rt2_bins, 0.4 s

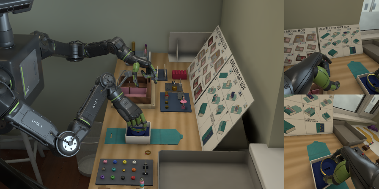R 506 46 61, 20 25 -95, 76 -65 -1, 41, tips 15 8 124, 15 84 126, 6 45 62, -10 42 56, -22 42 51. L 521 249 153, 24 -54 -80, -97 -19 -16, 44, tips 15 -6 124, 15 -88 125, 6 -43 74, -10 -40 66, -21 -39 59. Base. Camera 656 -1288 900, -9 88 -46, 99 10 0

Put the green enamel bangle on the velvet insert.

0 128 129 123 129 128 126 187 128 128 128 128 128 128 128 128 128 128 128 128 128 128 128 128 128 128 128 128 128 137 128 128 128 128 128 128 128 128 128 128 128 128 128 128 128 128 128 128
